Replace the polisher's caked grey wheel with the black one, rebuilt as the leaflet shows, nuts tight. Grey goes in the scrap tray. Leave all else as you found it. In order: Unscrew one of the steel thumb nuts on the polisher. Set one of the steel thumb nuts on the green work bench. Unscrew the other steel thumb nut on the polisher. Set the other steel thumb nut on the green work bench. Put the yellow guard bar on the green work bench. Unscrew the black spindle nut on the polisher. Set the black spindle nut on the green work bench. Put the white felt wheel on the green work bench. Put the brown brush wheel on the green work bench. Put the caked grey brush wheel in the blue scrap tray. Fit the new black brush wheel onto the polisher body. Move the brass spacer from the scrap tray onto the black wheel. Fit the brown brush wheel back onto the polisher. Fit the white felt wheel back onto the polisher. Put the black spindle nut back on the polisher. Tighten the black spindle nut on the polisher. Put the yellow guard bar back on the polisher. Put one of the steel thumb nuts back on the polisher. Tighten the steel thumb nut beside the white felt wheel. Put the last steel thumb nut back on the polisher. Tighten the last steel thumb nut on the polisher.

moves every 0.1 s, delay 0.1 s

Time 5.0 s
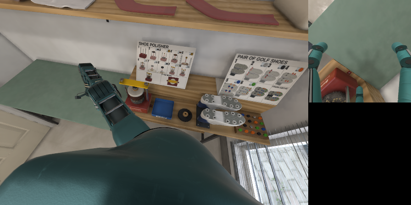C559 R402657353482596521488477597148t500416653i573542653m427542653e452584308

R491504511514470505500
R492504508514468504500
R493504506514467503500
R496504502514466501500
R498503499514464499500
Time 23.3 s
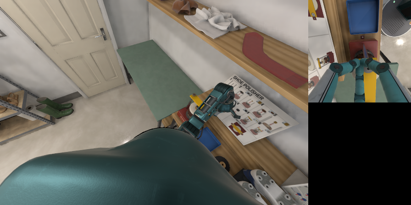C559 R602658324500600500401500511000t500493653i507504653m493504653e543628284

R485501516
R479501514
R474502508i497498498
R475503498t500505497
R480504489t500504497
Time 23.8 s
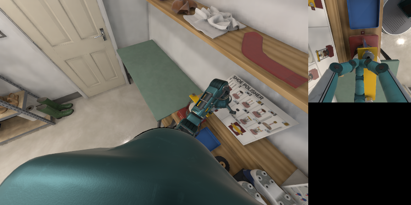C560 R596657329501600500401501510000t500492654i505503652m492505653e539629285

R491501485
R496501483
R501500480t500506496i492495494m510495494
R505500477t500509495i486492491m514492491
R512500477t500508495m514492490
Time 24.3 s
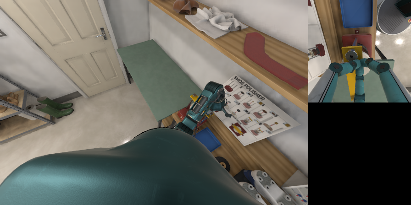C560 R591658323500600500400500510000t500495651i507504652m493504653e537633280

R517501482t500507495i487492491
R521501492t500501499i495497497m506497497
R518501500t500501499i498499498m503499498
R518501507t500501499m502499499
R516502513
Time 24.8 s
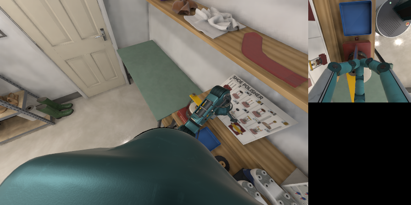C559 R598657319500600499401500511000t500492652i508504652m494503651e541632281

R513503517
R509504519t500502499m499500500
R502503521t500502499
R495502520
R490500516t500501499
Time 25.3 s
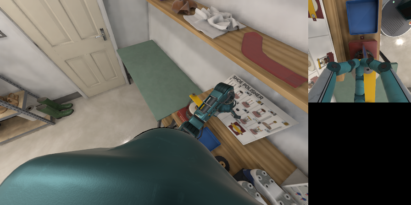C559 R602658325500600499401500511000t500492651i507504651m493504652e542628284

R484500513i498499499
R480501509
R479502504
R480503497
R483502490
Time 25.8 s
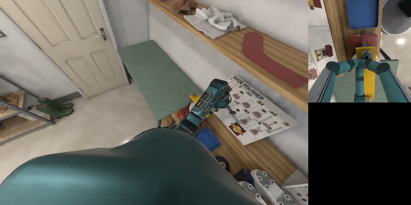C560 R597657329501600500401501510000t500490651i504502649m491505652e540628286

R489501486t500502499
R493501483t500506497i494497497m508495495
R497501478t500511495i488493493m513492492
R502500473t500510496m514492492
R510499475i487492492
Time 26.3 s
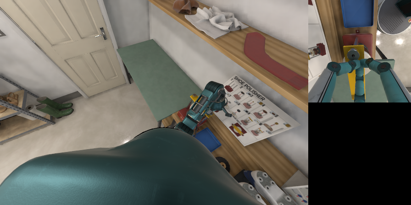C560 R591658324500600500400500510000t500495649i507504651m493504652e537632280

R517501481i486492492
R522502491t500509496
R518502500
R516501507t500504498i494497497m505497497
R514502513t500502499i497498499m502499499
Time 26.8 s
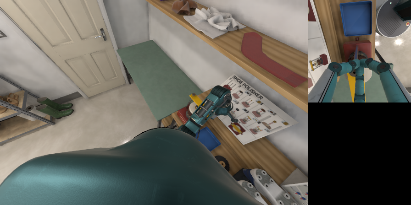C559 R598657318500600499401500511000t500493652i506504652m494503651e540632281

R511503518t500502499
R508503519i496498498m501499499
R506502515t500502498m500500499
R503499508
R501492502
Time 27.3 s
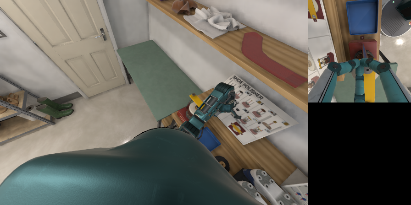C559 R602657323500600499401500511000t500492651i507504653m493504652e543628283

R499489499t500502499
R500492498
Rt500499501i499499500m500500501
R501500500
Rm501499501
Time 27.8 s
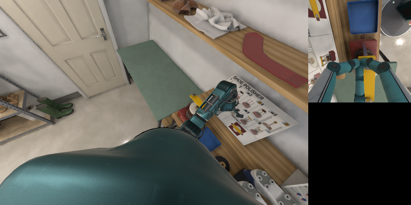C559 R603654323500600500401500511001t500491652i507504653m492505652e544627284

Rt500501500m502499500
Rt500502500m503499500
R498500500501502500500t500492500i507504500m494504500
R497500500501506500500t500486500i511507500m489507500
R495500501500509500500t500483500i515509500m485509500
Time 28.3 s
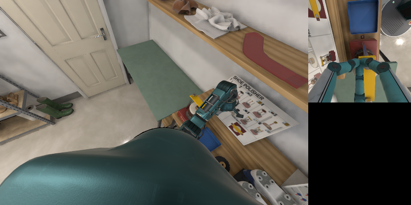C559 R603654323500600500401500512003t500490652i508505653m492505653e544627284

R494500501500510500500i511506500m489506500
R493500501500510500500t500495500
R493500500500511500500t500499500
R494500501500511500500
R494500501500510500500
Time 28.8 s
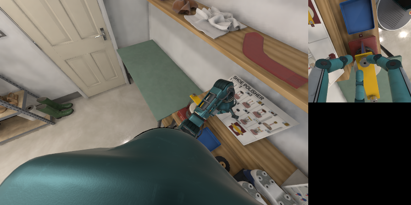C559 R599654323500600501405500531036t500473652i523513653m478513653e543627286

R494500501499510500500t500501500
R494500501499510500500i499500500m501500500
R495503501500512500500t500501500
R498508500500515500500
R499510499500518501500
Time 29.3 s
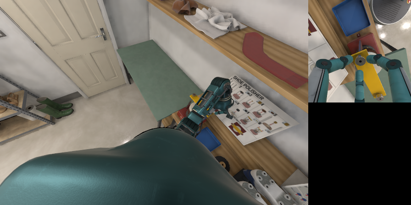C559 R597655324501600500413500549035t500474652i522513653m478513653e542626288

R500509500500519501500
R501506500500515500500
R501503500500508500500
hold
hold
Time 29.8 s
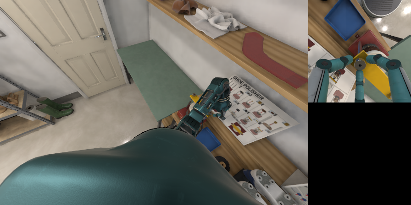C559 R597658324500600500427500568034t500475652i522513653m478513653e543624289

R499500500t500503500i497498500m503498500
R499500500500499500500t500505500i495497500m505497500
R499500500500497500500t500505500m505497500
R500500500500495500500t500505500i495497500m506497500
R500500500500494500500t500505500i495497499m503498499
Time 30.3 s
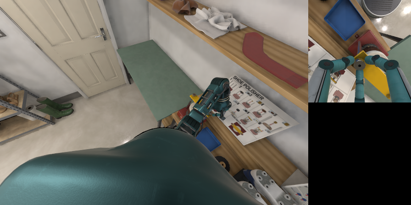C559 R597658324500600500425500567025t500479653i518510653m482510653e543625289

R500500500500490500500t500502499i496498498m504498498
R500500500500474500500t500507496i490494494m511494494
R500499500500456500500t500512494i484491491m517490491
R500498500500446500500t500510495i487493493m514492493
R500497500500444499500t500511495i486492492m515491492
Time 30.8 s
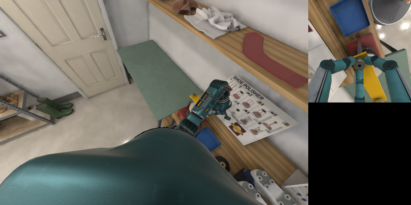C559 R596658324499600500403499526021t500481652i516509652m484509653e540630283

R500497499501444499500t500512494i484491491m516491491
R500496499501448500500t500513494i482490490m518490490
R500496500501467500500
R500496500501487499500
hold
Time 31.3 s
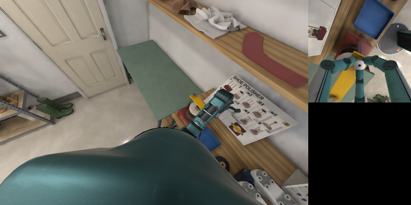C559 R596658324500600500414500449021t500481652i516509652m484509653e539634276

hold
R500498500500502500500t500510496i487492493m514492493
R500500500500503500500t500503499i495497498m505497498
R500500500500505500500t500499500i501500500m499500500
R500500500500509500500t500499500
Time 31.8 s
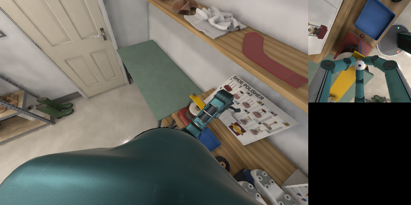C559 R597658324500600500413500450022t500481652i517510652m484509653e539634276

R500501500500526501500t500498500i501501500m499501500
R499501500500545501500t500498499i502501499m498501499
R499501500499555500500t500497499
R499501500499557500500t500498500
R500500500499557500500i501501500m498501500
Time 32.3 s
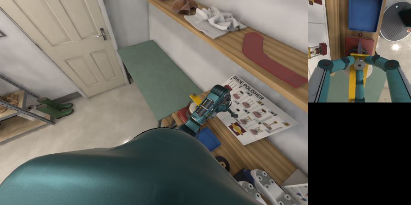C559 R597658324500600501400500504028t500478652i519511652m481511652e539631281

R500500500499553500500
R500500500499534500500
R500500500499513500500
R500500500500502500500
hold
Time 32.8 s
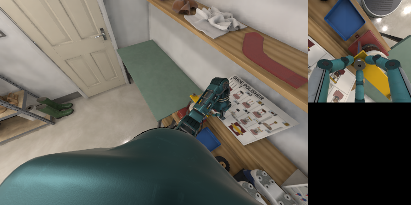C559 R597658324500600500427500568031t500476652i520512652m479512653e543624289

hold
R500500499500497500500t500502500i499499500m503499500
R501500500500495500500t500504500i497498500m504497500
R501500500500494500500t500504500
R500500500500491500500t500504500i497498500m505497500
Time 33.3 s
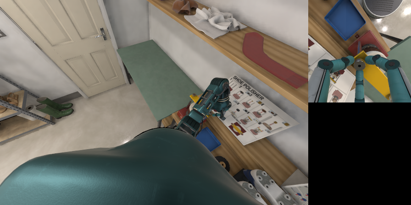C559 R597658324500600500425500566027t500478652i519511652m481511653e543625289

R499499500500474500500t500504500i501500500m502499500
R499499500500456501500t500502499i496498499m504497498
R500498499500446500500t500507496i490494495m510494494
R500498500500444500500t500512494i485491492m516491491
R500497500501444500500t500514494i484490491m518490490
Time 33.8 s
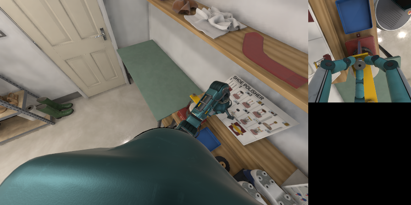C559 R597658324499600500400499506022t500481652i517510652m484509652e539631281

R500498500501448500500t500513494
R501498499501466499500
hold
R500500500
R499500500500500500500
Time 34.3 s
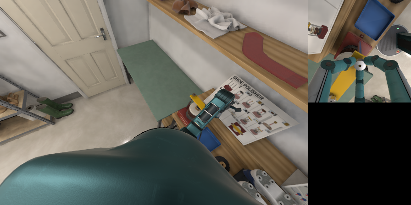C559 R597657324500600500414500449021t500482652i517510652m484509652e540634277

R499500500
hold
R500497500
R497484502
R491471506500499500500
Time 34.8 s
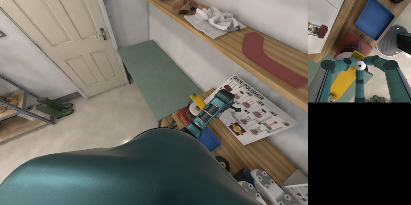C559 R597656324500600500414500449021t500482652i517510652m484509652e540633277

R477468515500498500500
R463475522500498501500
R454489527500497501500
R451504528500496500500
R451516526499495500500
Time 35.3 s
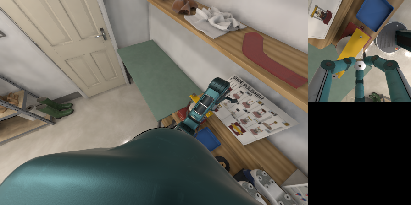C559 R581645333500600500416500445021t500482652i517510652m484509652e534632285

R453522524500495500500
R454526523500494501500
R455529522500493501500
R456532521500492500500
R457533520500491500500
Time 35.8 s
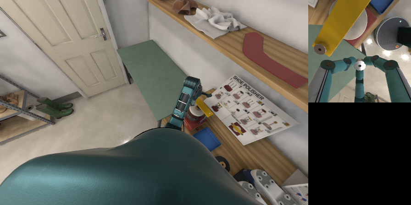C559 R556658346500600499423500436021t500482652i517510652m484509652e520637284

R457534520501491500500
R458535518501490501500
R459536517501489501500
R459537516501488500500i485491492m517489490
R459538515500488500500m517489490
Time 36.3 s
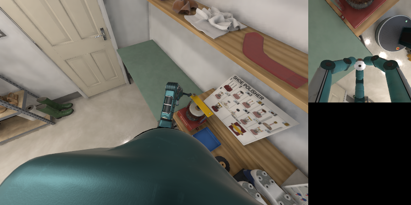C559 R534676355500600500436500424021t500482652i517510652m484509652e511640280

R460539514500487500500m517489490
R461540514501486501500m516489490
R462542513501486501500m516489490
R465544511501485500500m516489490
R468546509501484500500m516489490
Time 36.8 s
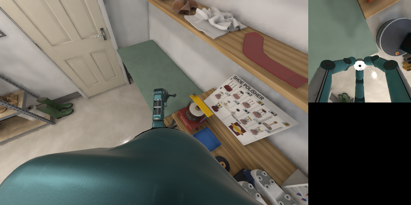C559 R514698362500600499456499410021t500482652i517510652m484509652e505640281

R474550506501483501500m516489490
R481551505501483501500m516489490
R489548503501485500500m516489490
R495541502501488500500m516489490
R500529501501493500500m516489490
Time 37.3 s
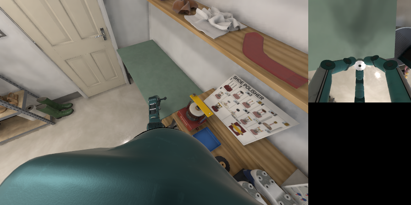C559 R503723365500600499483499401021t500482652i517510652m484509652e503635290

R502516501501497501500m516489490
R501507500m516489490
Rm516489490
Rm516489490
Rm516489490
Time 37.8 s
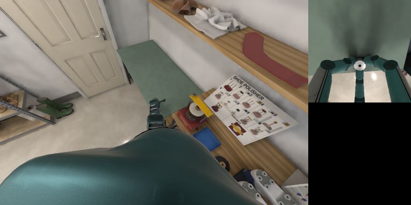C559 R503729365500600500487500401021t500482652i517510652m484509652e503631295

Rt500510495i489493494m512491493
Rt500503498i496498498m504497498
R500499500t500499500i501500500m499500500
R500498500t500499500
R500496500t500498500i501501500m499501500
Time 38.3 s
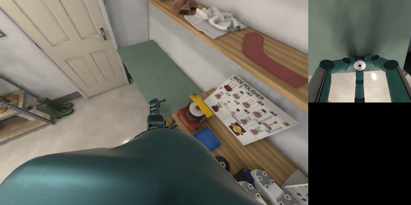C559 R503729365500600500487500401024t500480652i518510652m482510652e503632295

R501486501500503500500t500498500i502501500m498501500
R502474500500505500500t500495500i505503500m495503500
R506463499500510500500t500495500
R512456498500515500500i503502500
R517454498500518500500
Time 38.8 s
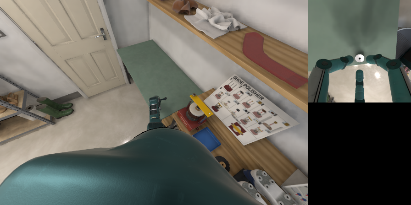C559 R506715365499600500474500403035t500474652i523513652m478513652e504638284

R521457497499519499500
R524462497499520499500
R526465497499520500500
R527467497499519500500
R528468497499519500500
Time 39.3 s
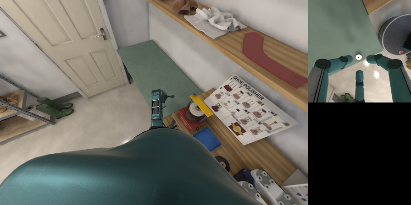C559 R518695363500600500443500418036t500474652i523513652m477513652e506639282

R527471496499519500500
R527473496500519500500
R527475496500519499500
R527476497499519499500
R526476497499519500500
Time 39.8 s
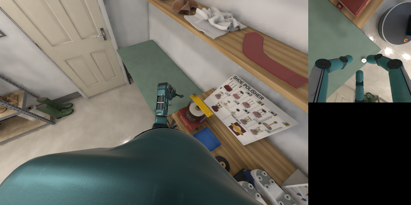C559 R532681361500600500419500442036t500474652i523513652m477513652e510637287

R526477497499519500500
R526478498500519500500
R525479498500519500500
R525479498499519499500
R524479498499519499500
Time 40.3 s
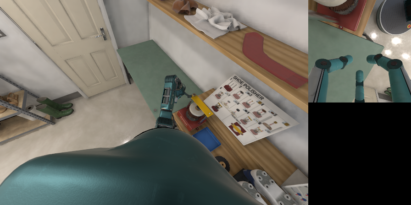C559 R545669360500600500404500473036t500474652i523513652m477513652e515632293

R524480499499519500500
R523480499500519500500
R523480499500519500500
R523480499500518500500
R523481500499518500500
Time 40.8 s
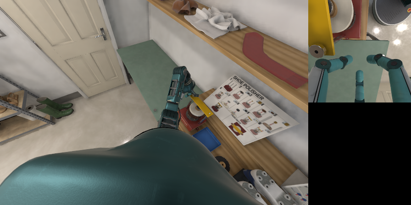C559 R557659359500600500400500507036t500474652i523513652m477513652e522624301

R522481501499519500500
R521482501500519499500
R521482501500519499500
R522484502500519500500
R522486503500519500500
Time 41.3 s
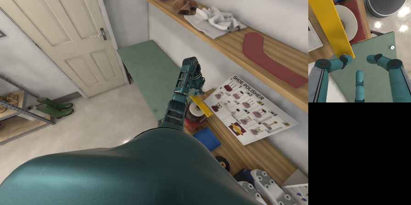C559 R568650360500600500407500537036t500474652i523513652m477513652e528616307

R521496503500519500500
R518507503500519500500
R511513502500517500500
R504512501500515500500
R501510500500513500500
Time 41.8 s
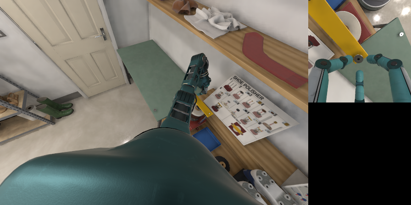C559 R576652361500600500424500565036t500474652i523513652m477513652e535604313

R500509500500513500500
R500512500500513500500
R500517500500514500500
R500514500500510500500
hold
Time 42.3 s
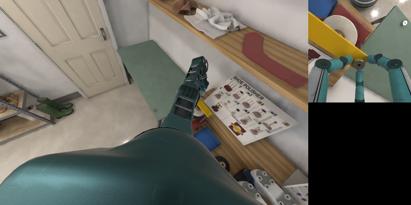C559 R576659361500600500443500582036t500474652i523513652m477513652e538595316

R500501500
hold
Rm501499500
R501500501t500504501i497498501m504497500
hold
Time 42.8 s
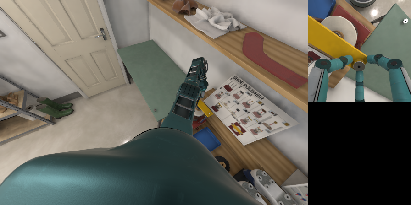C559 R576659361500600500443500582035t500475652i523513652m478512653e539594316

R501499501t500504500i496498500m504497500
R501500500500499500500t500506500i495497500m505497500
R500500500500497500500t500506500i495497500
R500500499500495500500t500505500i495497500m501500500
R499500500500494500500t500503498i497498498m504498498
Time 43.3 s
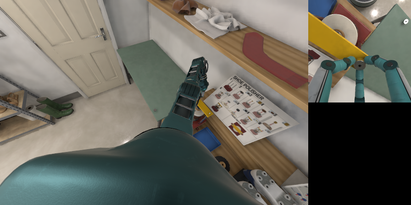C559 R577659361500600500440500580024t500481653i518510653m482510653e538596316

R500501500500494500500t500510494i487493492m515492492
R500501501500482500500t500515492i481489488m522487487
R500500501500466500500i482490490m520488489
R499499500501455500500i482490490
R499499500501453499500t500517492i480488488m521488487
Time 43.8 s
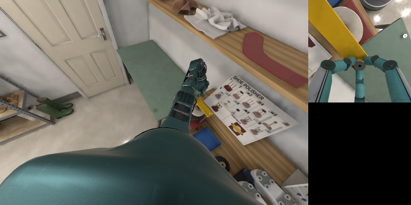C559 R577659361499600500412499547021t500482652i516509652m484509652e534609310

R499499500500452499500t500519491i477487486m524486485
R500499500500452500500t500520490i476486485m525485484
R500499499500452500500
R499499499500452500500
R499499499500452500500
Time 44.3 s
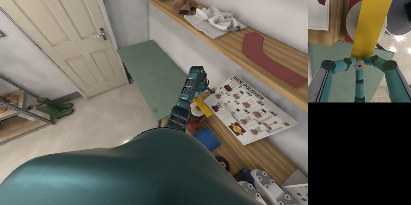C559 R577659361500600500407500464020t500482652i516509652m484509652e532622299

R500499499501453500500
R500499499501466500500
hold
R500499500500497500500
Rt500516492i480489488m521487487
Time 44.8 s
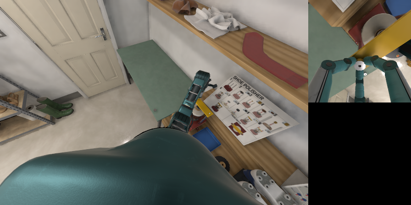C559 R577659361500600500433500425020t500482652i516509652m484509652e534625295

Rt500512494i485492492m517490491
Rt500506498i493496497m508495497
R500498500t500500499i499500500m501500500
R500497500t500499500i501500500m499500500
R500497500t500499499i501501499m499501499
R500493500500505500500t500498500i501501499m499501499
R500488499500513500500t500498500i501501499m499501499
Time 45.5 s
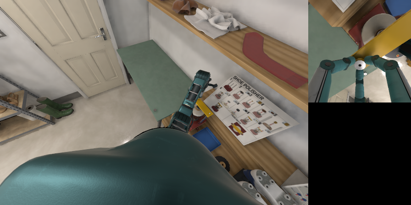C559 R577658361500600500433501425025t500480652i518511653m482511653e534625295

R499489499500512500500
R499496500500506500500t500499500m499501500
Rt500499500i501500501
Rt500499500
Rt500501500m501500500
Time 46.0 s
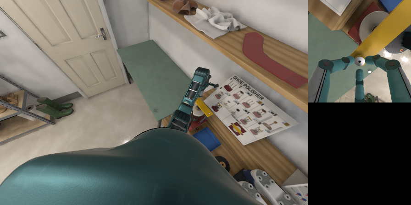C559 R577655361500600501424501435029t500478652i520511652m480511652e534624297

R502500500499505500500t500504500i496498500m504498500
R504499499499512501500
R506499500500517501500t500504500i495497500m504498500
R506500500500518500500t500504500i496497500m504498500
R506501499500518500500t500504500i496497500m504498500
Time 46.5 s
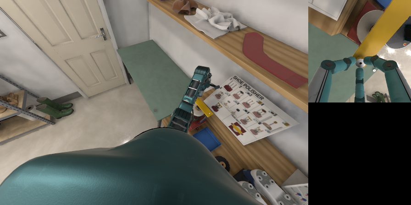C559 R579655361499600500412499452018t500483652i515509653m485509652e534621299

R506500500500517500500t500504500i495497500m504498500
R506500499500517499500t500504500i495497500m504498500
R506500499499518499500t500504500i495497500m504498500
R506500500499518500500t500504500i495497500m504497500
R506499500500518500500t500505500i495497500m505497500
